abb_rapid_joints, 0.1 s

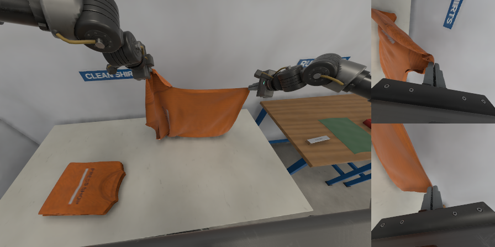R joints 94 63 -92 100 -45 -18 -141, 678 -405 450, 75 14 -65, 66 -22 72, 2. L joints 128 15 -118 103 -54 -20 88, 670 89 579, 79 -13 -60, 62 7 79, 3. Torso joints 932. Base. Head -6 48. Camera 129 -8 827, 67 -7 -74, -10 -99 0
T_ROB_R: MoveAbsJ [94.2,62.5,-91.7,99.5,-45.5,-18.1,-140.8], vmax, fine, tool0;
T_ROB_R: g_MoveTo 2.0;
T_ROB_L: MoveAbsJ [128.1,15.2,-118.0,103.2,-53.8,-19.9,87.7], vmax, fine, tool0;
T_ROB_L: g_MoveTo 2.7;
Set_torso [932.5];
Set_base [0.0,0.0,0.0];
Set_head [-5.9,48.0];

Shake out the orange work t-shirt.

T_ROB_R: MoveAbsJ [92.2,65.9,-92.3,102.4,-43.8,-18.5,-141.7], vmax, fine, tool0;
T_ROB_R: g_MoveTo 0.0;
T_ROB_L: MoveAbsJ [127.9,13.0,-118.6,106.9,-55.0,-20.8,93.3], vmax, fine, tool0;
T_ROB_L: g_MoveTo 3.2;
Set_torso [933.9];
Set_base [0.1,0.0,0.0];
Set_head [-5.9,47.9];
